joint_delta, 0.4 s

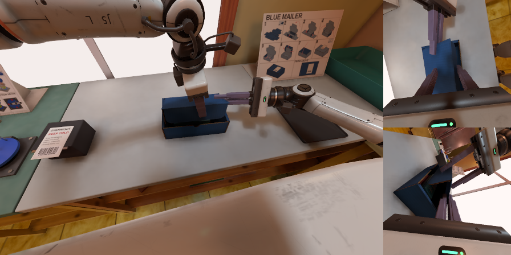R joints 15 71 -27 106 151 -44 -152, 470 -194 111, 37 92 -17, 47 -2 88, 5. L joints 110 2 -97 88 -79 70 -11, 441 -120 127, 18 -23 -96, -97 9 -20, 62. Torso joints 330. Base. Head -14 54. Camera 141 -17 429, 57 -14 -81, -23 -97 0

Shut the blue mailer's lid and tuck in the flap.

R429459570492484478424495 L495502510513529517508499 B500500500 E499500
